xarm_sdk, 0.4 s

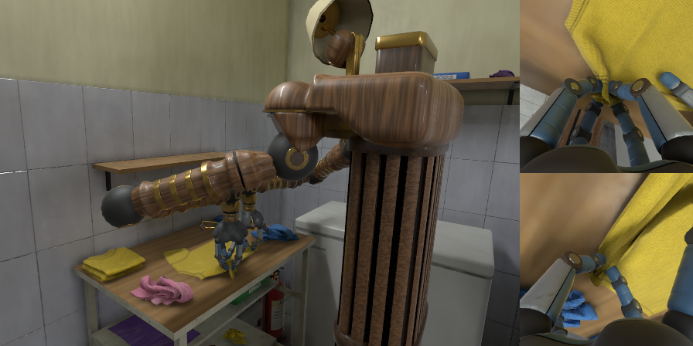R 504 -146 20, 0 -8 -100, 100 0 0, 7, tips 0 -14 179, 146 0 157, 0 12 179, -146 0 157. L 431 74 41, -1 0 -100, 98 -22 -1, 8, tips 0 14 179, 16 0 180, 0 -13 181, -15 -1 179. Base. Camera -290 898 592, 57 -80 -17, -81 -59 3
right.set_servo_cartesian([504.0, -146.4, 19.8, 179.9, 4.3, 90.1])
right.set_gripper_position(29)
right.move_thumb(0.0, -14.4, 178.9)
right.move_index(146.4, 0.1, 157.1)
right.move_middle(-0.4, 11.8, 179.3)
right.move_ring(-145.7, 0.1, 157.5)
left.set_servo_cartesian([430.6, 73.6, 41.1, -179.6, 0.0, 77.2])
left.set_gripper_position(35)
left.move_thumb(0.0, 14.5, 179.0)
left.move_index(16.5, -0.2, 179.7)
left.move_middle(0.0, -13.2, 180.6)
left.move_ring(-15.1, -0.5, 178.7)
base.move(0.0, 0.0, 0.0)

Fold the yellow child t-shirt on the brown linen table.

right.set_servo_cartesian([504.0, -146.6, 17.6, 179.9, 4.3, 90.1])
right.set_gripper_position(0)
right.move_thumb(0.0, -8.9, 177.7)
right.move_index(145.4, 0.1, 158.1)
right.move_middle(-0.5, 3.4, 177.1)
right.move_ring(-144.7, 0.1, 158.5)
left.set_servo_cartesian([431.3, 73.3, 42.0, -179.7, -0.1, 77.2])
left.set_gripper_position(0)
left.move_thumb(0.0, 6.3, 174.5)
left.move_index(3.7, -0.1, 172.5)
left.move_middle(0.2, 2.0, 172.4)
left.move_ring(-4.3, -0.3, 172.9)
base.move(0.0, -0.1, 0.0)
